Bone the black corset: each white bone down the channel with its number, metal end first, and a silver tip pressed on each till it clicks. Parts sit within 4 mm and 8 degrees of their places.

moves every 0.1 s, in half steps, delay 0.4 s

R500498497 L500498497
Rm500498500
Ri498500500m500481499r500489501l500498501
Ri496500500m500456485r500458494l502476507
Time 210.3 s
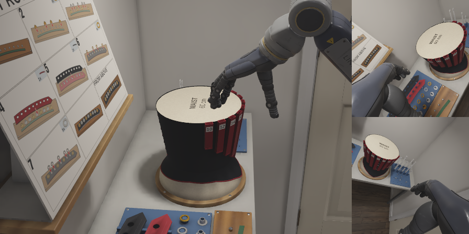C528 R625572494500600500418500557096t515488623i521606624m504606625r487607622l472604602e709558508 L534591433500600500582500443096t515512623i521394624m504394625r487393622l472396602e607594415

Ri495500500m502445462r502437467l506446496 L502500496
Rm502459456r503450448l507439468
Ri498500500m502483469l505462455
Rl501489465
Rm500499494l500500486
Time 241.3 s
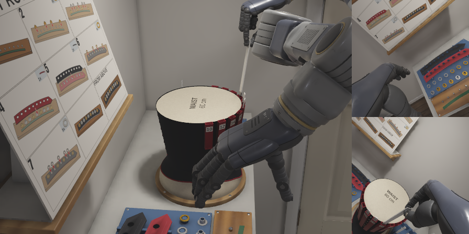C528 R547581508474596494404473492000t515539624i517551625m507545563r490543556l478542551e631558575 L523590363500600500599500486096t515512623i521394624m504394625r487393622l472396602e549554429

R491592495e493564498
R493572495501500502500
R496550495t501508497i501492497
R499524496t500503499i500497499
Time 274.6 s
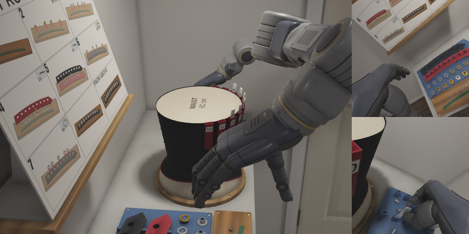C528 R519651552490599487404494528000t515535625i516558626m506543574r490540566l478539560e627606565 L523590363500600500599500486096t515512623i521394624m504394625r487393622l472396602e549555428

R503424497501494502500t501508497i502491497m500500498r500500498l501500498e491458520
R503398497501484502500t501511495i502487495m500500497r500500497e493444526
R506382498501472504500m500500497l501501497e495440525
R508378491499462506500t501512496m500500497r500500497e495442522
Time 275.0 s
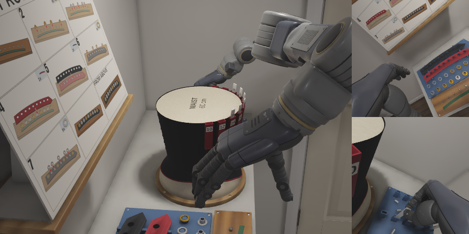C528 R519650552490599487404494528000t515539625i516553626m506543574r490540566l478539560e627606566 L523590363500600500599500486096t515512623i521394624m504394625r487393622l472396602e549555428

R513378484499456506500m500500497r500500497l501500497e494446518
R518382478498454507500m500500497r500500497l500500498
R525388464498454507500
R531396453497452505500m500500497r500500497l500500498
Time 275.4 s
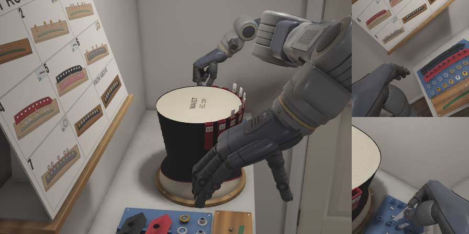C528 R519629552489599486402492517000t515539624i517552626m506543572r490540564l479539557e626595570 L523590363500600500599500486096t515512623i521394624m504394625r487393622l472396602e549555428

R542408437497450505500e483474504
R550422425495450507500m501500497r500501497l500501498e487480503
R552436418495452507500e482490500
R549450421495454504500m500501498l500501499e475494498
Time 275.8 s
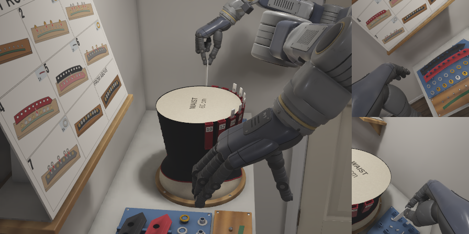C528 R523604547490598483402487484000t515540624i516552626m506543568r490540561l479540555e625586573 L523590363500600500599500486096t515512623i521394624m504394625r487393622l472396602e549555428

R532486445496468501500m500501498r500501499l500501499e485506497
R512520474497486500500
R501524492497496500500
Rt502511496m500501499r499501499
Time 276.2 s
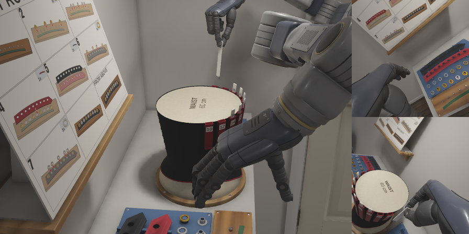C528 R532586532492597477416481450000t515540624i516552626m507543565r490541557l478541552e622581574 L523590363500600500599500486096t515512623i521394624m504394625r487393622l472396602e549555428

hold
hold
R500506497500502500500
R497514497500504500500
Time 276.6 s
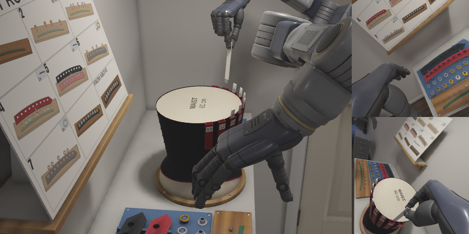C528 R536587524495596474424480438000t515540624i516552626m507544563r490542557l478541551e620584573 L523590363500600500599500486096t515512623i521394624m504394625r487393622l472396602e549555428

R499524496
R499534496
R498552494
R495568491e512540490
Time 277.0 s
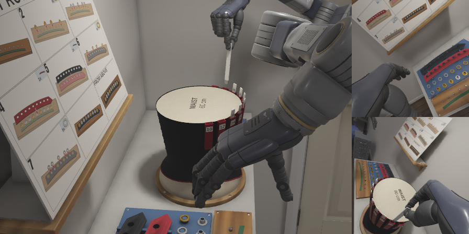C528 R536588524495596474424479438000t515539624i517552626m507545562r490542556l478542551e620584573 L523590363500600500599500486096t515512623i521394624m504394625r487393622l472396602e549555428

R494578489e513542487
R494576489e511544485
R497560490e508536488
R499540493t501509497i501491497e505524491
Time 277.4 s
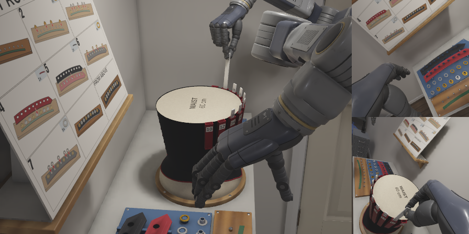C528 R535596524495596474423479439000t515539624i517552626m507545562r490542556l478542551e621590572 L523590363500600500599500486096t515512623i521394624m504394625r487393622l472396602e549555428

R500520497t500503499i500497499e503512495
Rt500499500i500501500e500500500
Rt500498500i500502500
Rt500497500i499503500
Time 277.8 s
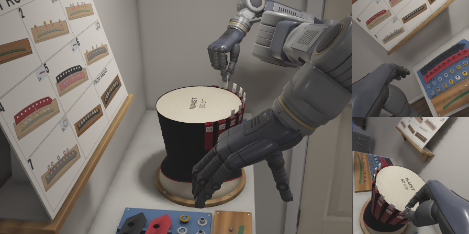C528 R534612522495596473423479439000t515539624i517552626m507545562r490542556l478542551e624598569 L523590363500600500599500486096t515512623i521394624m504394625r487393622l472396602e549555428

Rt500496500i499504500
Rt500493500i499508500m500499505r500500503l500499502
Rt500496500m500499504r500499504l501498505
Rm500499507r500498507l500499504
